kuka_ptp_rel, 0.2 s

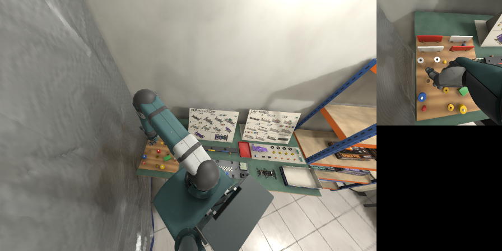R joints -2 63 104 1 93, 561 53 151, 18 61 -77, 12 -79 -60, 0, tips 57 57 109, 20 45 120, 4 48 120. Torso joints 910. Base. Camera -4 125 1053, 45 -38 -81, -65 -76 0

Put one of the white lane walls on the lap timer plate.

PTP_REL {A1 1.71, A2 2.36, A3 -5.95, A4 6.40, A5 9.54}
